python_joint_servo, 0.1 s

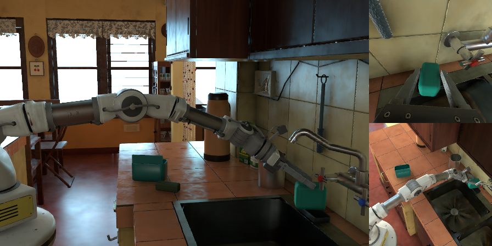R joints 38 76 -1 36 -57 26 -109, 646 -606 268, 35 -76 -55, -91 -42 0, 54. Torso joints 326. Camera -388 -891 599, 81 57 -15, 58 -81 0
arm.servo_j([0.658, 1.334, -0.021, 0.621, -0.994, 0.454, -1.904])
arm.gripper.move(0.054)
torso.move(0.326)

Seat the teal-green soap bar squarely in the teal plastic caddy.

arm.servo_j([0.659, 1.322, -0.016, 0.629, -0.991, 0.459, -1.911])
arm.gripper.move(0.045)
